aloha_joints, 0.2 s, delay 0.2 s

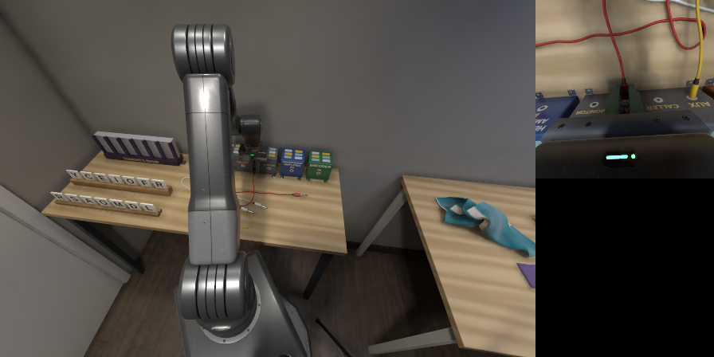R joints 23 51 86 0 43 11, 505 -263 49, -1 0 -100, 56 83 0, 12. Torso joints 462. Camera -98 -35 721, 60 -29 -75, -43 -90 0
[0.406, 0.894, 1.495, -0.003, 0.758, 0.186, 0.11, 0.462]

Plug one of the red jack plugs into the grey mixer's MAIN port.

[0.413, 0.919, 1.435, -0.004, 0.786, 0.180, 0.00, 0.462]
